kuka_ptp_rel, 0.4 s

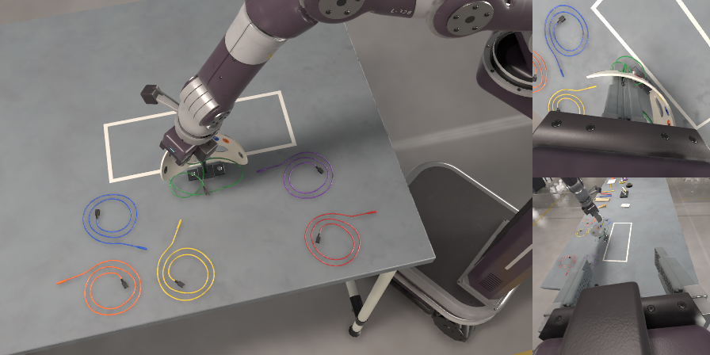R joints 0 0 46 131 -66 -71 -2, 337 5 369, 40 86 -31, 91 -40 8, 94. L joints 49 72 -9 86 35 16 100, 448 577 128, 32 13 -94, 4 -99 -12, 3. Torso joints 839. Camera -19 843 1001, 32 -34 -88, -74 -67 -1

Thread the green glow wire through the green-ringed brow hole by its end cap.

R: PTP_REL {A1 -0.03, A2 0.06, A3 -0.03, A4 -0.07, A5 0.01, A6 0.03, A7 0.05}
L: PTP_REL {A1 2.59, A2 -0.39, A3 2.33, A4 -0.41, A5 23.21, A6 3.03, A7 -23.81}
L: GRIP(0.2)
